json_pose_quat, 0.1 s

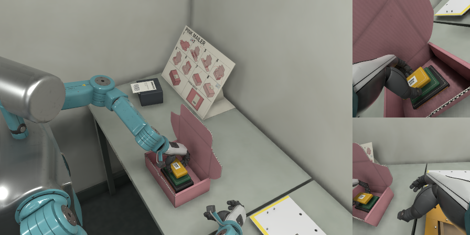R 531 -263 132, -7 76 -64, 99 -1 -12, 74, tips 15 2 124, 21 91 125, 4 91 125. L 527 0 68, 0 0 -100, -100 -4 0, 42, tips 15 -17 124, 21 -74 126, 4 -75 125. Base. Camera 124 -707 1037, 37 65 -66, 87 -49 0
{"right": {"position": [0.531, -0.263, 0.132], "rotation": [0.332, -0.661, -0.620, -0.261], "gripper": 0.074, "thumb": [0.015, 0.002, 0.124], "index": [0.021, 0.091, 0.125], "middle": [0.004, 0.091, 0.125]}, "left": {"position": [0.527, 0.000, 0.068], "rotation": [0.001, 0.720, -0.694, -0.001], "gripper": 0.042, "thumb": [0.015, -0.017, 0.124], "index": [0.021, -0.074, 0.126], "middle": [0.004, -0.075, 0.125]}, "base": [0.000, 0.000, 0.000]}

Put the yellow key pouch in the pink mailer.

{"right": {"thumb": [0.015, 0.003, 0.124]}, "left": {"position": [0.527, 0.000, 0.053], "rotation": [0.001, 0.720, -0.694, 0.001], "gripper": 0.028, "thumb": [0.017, -0.039, 0.120], "index": [0.020, -0.060, 0.123], "middle": [0.004, -0.067, 0.124]}}
